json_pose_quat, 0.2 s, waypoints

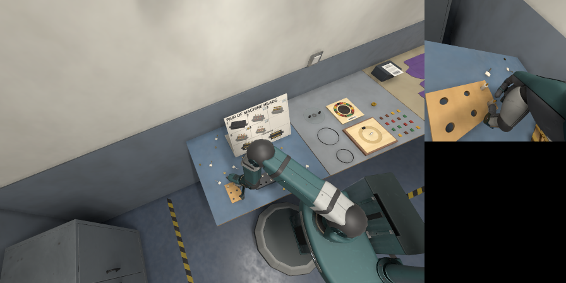R 388 -309 21, 0 0 -100, 70 -71 0, 11, tips 18 29 107, 17 65 108, 6 43 74. Base. Camera 409 46 1205, 6 -50 -87, -98 12 -13
{"arm": {"position": [0.388, -0.309, 0.021], "rotation": [0.002, -0.925, -0.380, 0.000], "gripper": 0.011, "thumb": [0.018, 0.029, 0.107], "index": [0.017, 0.065, 0.108], "middle": [0.006, 0.043, 0.074]}, "base": [0.000, 0.000, 0.000]}

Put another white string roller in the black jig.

{"arm": {"position": [0.388, -0.309, 0.014], "rotation": [0.001, -0.925, -0.379, 0.001], "thumb": [0.018, 0.028, 0.106], "index": [0.017, 0.066, 0.108], "middle": [0.006, 0.043, 0.073]}}
